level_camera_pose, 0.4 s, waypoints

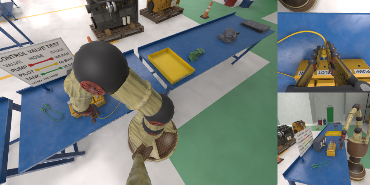R -343 759 229, -9 99 13, -83 -1 -55, 15. Base. Camera 823, 0 87 50, 100 0 0
R414690307491599513417499445015 B500500500

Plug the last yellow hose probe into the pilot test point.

R414690308492599513417500445000
